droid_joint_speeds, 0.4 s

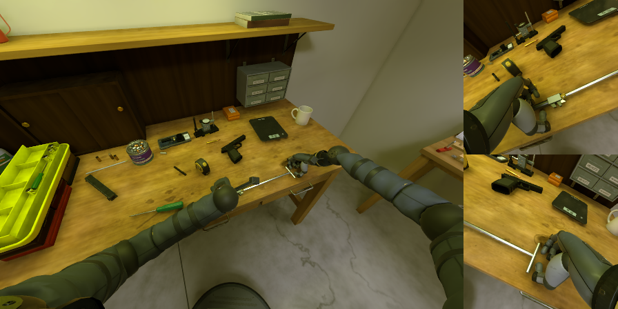R joints 56 45 -72 65 97 -41 -17, 625 -256 -4, -13 23 -96, 89 45 -1, 10, tips 18 29 107, 18 65 108, 6 43 74, -10 41 66, -21 39 59. L joints 25 15 -56 110 -7 -95 87, 478 29 15, 11 -21 -97, -89 -46 0, 19, tips 17 -23 106, 17 -71 108, 6 -44 74, -10 -41 66, -21 -40 59. Torso joints 802. Head 3 46. Camera 127 6 615, 69 4 -72, 5 -100 0

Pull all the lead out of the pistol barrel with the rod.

[0.00, 0.01, 0.00, 0.02, -0.01, 0.01, 0.01, 0.88, -0.003, 0.000, -0.001, 0.000, 0.003, -0.002, 0.000, 0.000, 0.000, 0.000, 0.000, 0.000, 0.000, 0.000, 0.000, -0.01, 0.01, 0.00, -0.03, 0.02, 0.05, -0.01, 0.88, 0.000, -0.013, 0.000, 0.002, 0.017, 0.000, 0.000, 0.000, 0.000, 0.000, 0.000, 0.000, 0.000, 0.000, 0.000, 0.000, 0.00, 0.00]
